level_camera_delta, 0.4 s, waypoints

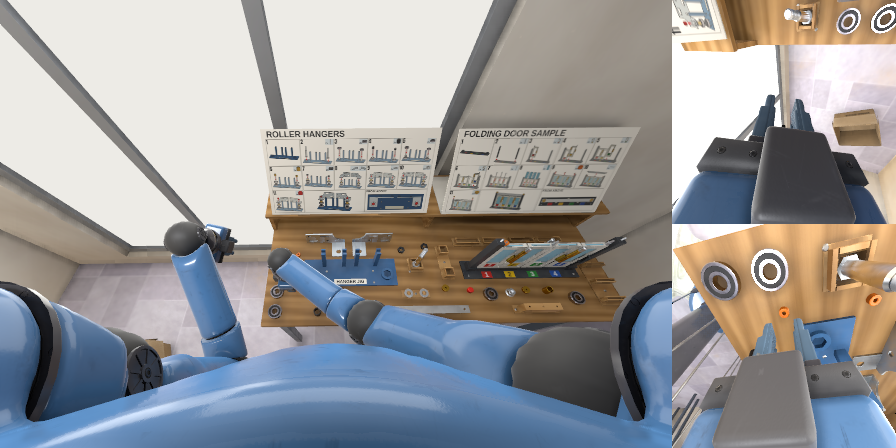R -163 885 286, 0 100 0, -1 0 100, 28. L -325 663 335, -1 92 39, -22 38 -90, 26. Base. Head 0 58. Camera 956, 0 85 53, 100 0 0

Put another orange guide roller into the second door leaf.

R494558500 L500500500500500500501 B500500500
